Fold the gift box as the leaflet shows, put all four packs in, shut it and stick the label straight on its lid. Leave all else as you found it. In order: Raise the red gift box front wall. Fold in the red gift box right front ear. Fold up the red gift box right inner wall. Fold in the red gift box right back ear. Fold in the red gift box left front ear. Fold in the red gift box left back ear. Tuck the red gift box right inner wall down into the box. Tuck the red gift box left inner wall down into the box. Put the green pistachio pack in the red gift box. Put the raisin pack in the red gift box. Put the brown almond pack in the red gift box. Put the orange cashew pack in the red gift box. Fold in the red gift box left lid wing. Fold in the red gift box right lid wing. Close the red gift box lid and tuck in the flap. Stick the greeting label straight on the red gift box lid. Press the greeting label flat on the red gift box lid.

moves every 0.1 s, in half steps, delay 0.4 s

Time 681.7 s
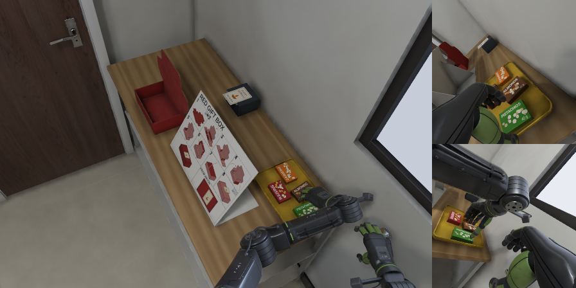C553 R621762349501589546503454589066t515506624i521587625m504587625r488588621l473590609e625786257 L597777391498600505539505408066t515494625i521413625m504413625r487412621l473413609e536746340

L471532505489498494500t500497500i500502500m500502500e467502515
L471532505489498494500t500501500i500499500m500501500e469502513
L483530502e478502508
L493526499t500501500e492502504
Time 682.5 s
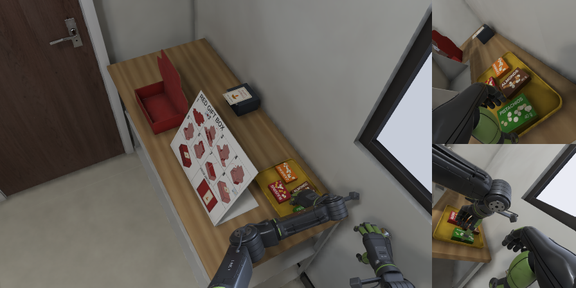C553 R621762349501589546503454589066t515506624i521587625m504587625r488588621l473590609e625787257 L591788392501600497541497409063t515492625i521414625m504414625r487414621l473412609e528747343

hold
Lt500501500i500505500m500505500r500505500l500505500
Lt500499500i500501500m500501500r500506500l500506500
Lt500495500i500502500
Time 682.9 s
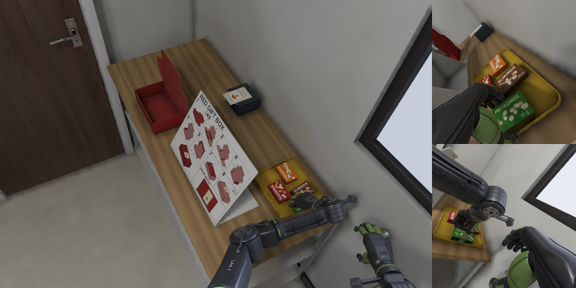C553 R621762349501589546503454589066t515506624i521587625m504587625r488588621l473590609e625787257 L591791392501600497541497409064t515493625i521414625m504414625r487414621l473412609e528747343

Lt500492500i500501500m500499500
Lt500492500i500503500m500501500r500502500l500501500
Lt500492500i500503500m500502500r500502500l500502500
Lt500493500i500504500m500503500r500503500l500503500
Lt500493500m500504500r500503500l500503500
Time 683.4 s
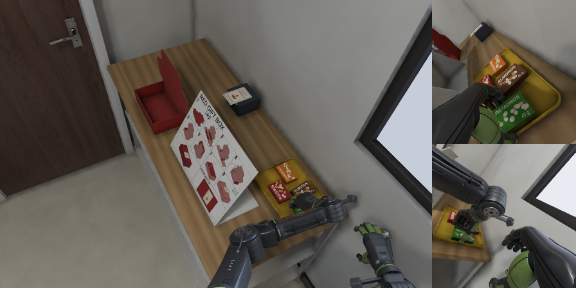C553 R621762349501589546503454589066t515506624i521587625m504587625r488588621l473590609e625787257 L591791392501600497541497409061t515492625i521416625m504416625r487419621l473418609e528747343

Lt501493499i500504500r500503500l500503500
Lr500501500
hold
Li500502500
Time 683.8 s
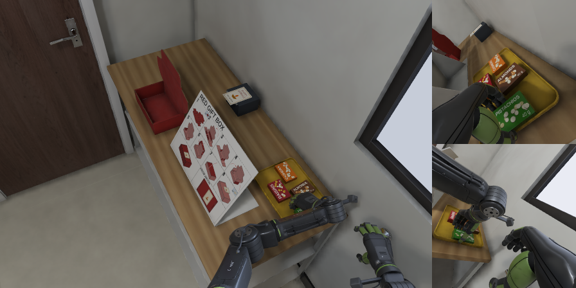C553 R621762349501589546503454589066t515506624i521587625m504587625r488588621l473590609e625787257 L591791392501600497540497409054t515488625i521419625m504418625r487421621l473420609e528747343

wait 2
L497492500
L496484502
L496478502t500491500i500505500m500503500l500502500
L496476502t500490499i500506499
L482472513t500489499i500507499m500504499
